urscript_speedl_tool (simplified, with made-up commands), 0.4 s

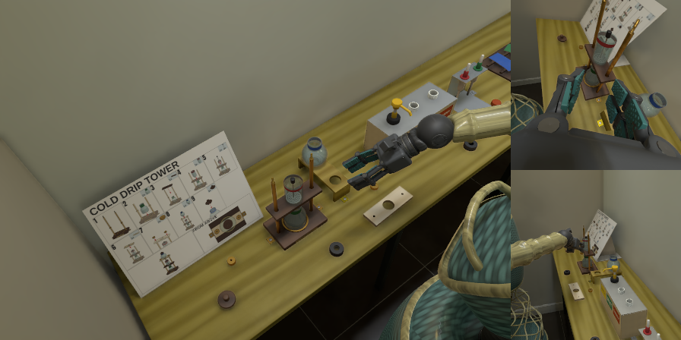R 183 898 696, -82 57 -7, -8 0 100, 50. Camera 1885, -8 77 63, 99 10 0

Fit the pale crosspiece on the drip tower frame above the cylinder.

speedl(in_tool([-0.214, 0.053, -0.070, 0.42, 0.07, -0.27]), a=5)
rq_move(141)
